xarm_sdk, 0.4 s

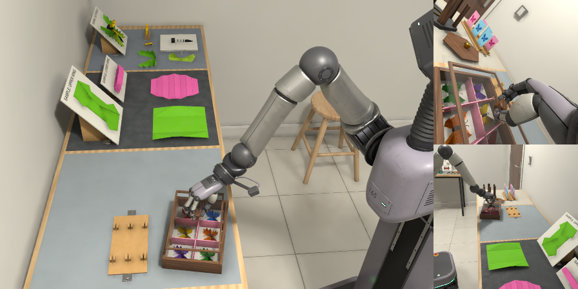R 556 -174 96, 27 3 -96, 95 12 28, 17, tips 12 24 104, 20 53 105, 5 54 105, -8 36 48. Base. Camera 824 595 982, -30 -72 -62, -93 36 3
arm.set_servo_cartesian([556.0, -173.6, 96.4, 164.0, 0.4, 97.2])
arm.set_gripper_position(177)
arm.move_thumb(12.3, 24.1, 104.1)
arm.move_index(19.7, 52.7, 105.2)
arm.move_middle(5.3, 54.2, 105.0)
arm.move_ring(-8.4, 35.9, 48.0)
base.move(0.0, 0.0, 0.0)

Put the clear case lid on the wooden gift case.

arm.set_servo_cartesian([555.6, -174.8, 88.2, 163.3, 1.3, 95.7])
arm.set_gripper_position(23)
arm.move_thumb(13.6, 30.6, 102.5)
arm.move_index(19.8, 50.7, 104.3)
arm.move_middle(5.2, 52.3, 103.8)
arm.move_ring(-8.3, 35.4, 48.4)
base.move(0.1, -0.1, 0.0)
